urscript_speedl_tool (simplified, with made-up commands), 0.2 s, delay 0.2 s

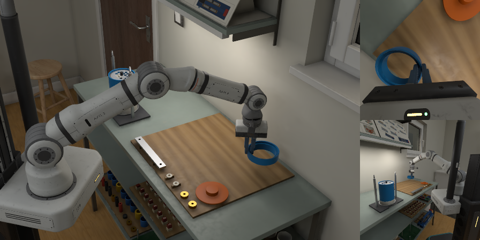R 260 1012 1355, 1 100 0, -100 1 8, 9. Base. Camera 1099, 0 54 84, 100 0 0

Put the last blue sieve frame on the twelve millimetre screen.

speedl(in_tool([-0.122, 0.194, -0.083, 0.00, 0.00, 0.00]), a=5)
rq_move(255)
set_base([0.000, 0.000, 0.00])
